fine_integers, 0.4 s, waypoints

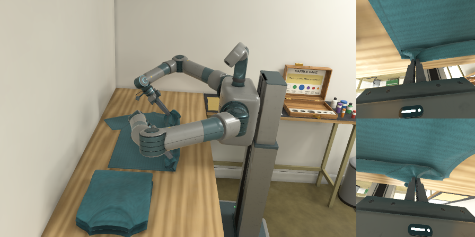R 424 -299 78, -65 -4 -76, 6 -100 0, 5. L 368 168 58, -65 -4 -76, 6 -100 0, 4. Base. Camera 294 1627 977, 3 -90 -44, -100 -6 6
42380,-29903,7843,29262,832,-10909,527,36826,16794,5818,29249,839,-10888,437,0,0,0

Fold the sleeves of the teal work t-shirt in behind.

36652,-30271,11310,28275,794,-13195,672,33146,16766,7871,28210,785,-13164,607,26,1,0
